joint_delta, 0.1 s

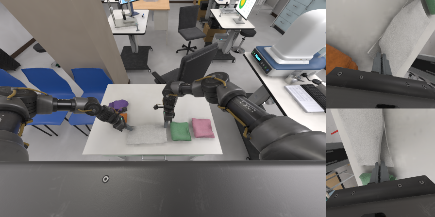R joints 72 -3 -117 60 -62 25 63, 426 -17 830, -45 14 -88, 89 7 -44, 3. L joints 70 45 -120 99 -30 4 81, 404 225 829, -10 -49 -86, -81 -46 36, 3. Torso joints 860. Base. Camera 120 1 1542, 53 0 -85, 0 -100 0

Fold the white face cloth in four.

R493487487466500521483497 L494492502486499502506498 B500500500
